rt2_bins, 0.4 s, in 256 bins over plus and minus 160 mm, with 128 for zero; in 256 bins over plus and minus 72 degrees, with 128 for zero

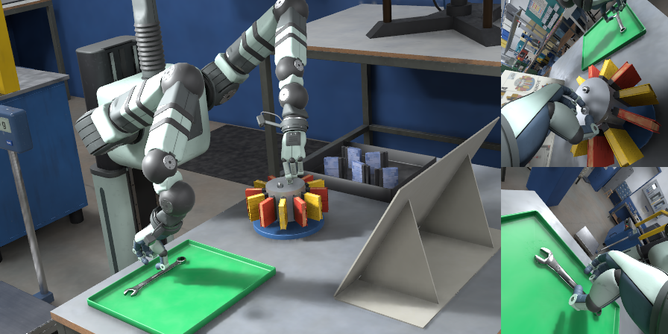R 354 -365 30, 1 1 -100, -100 4 -1, 15, tips 14 20 91, 14 59 91, 6 37 62, -8 34 55. L 457 9 101, 0 1 -100, -52 85 1, 10, tips 15 -25 90, 15 -57 91, 6 -37 53, -9 -36 46. Base. Camera 1416 -1276 784, -60 71 -37, 79 61 -9

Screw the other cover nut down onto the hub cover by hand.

0 128 128 128 128 128 128 208 128 128 128 128 128 128 128 128 128 128 128 128 127 127 128 128 128 211 221 128 128 128 128 128 128 128 128 128 128 128 128 128 128 128
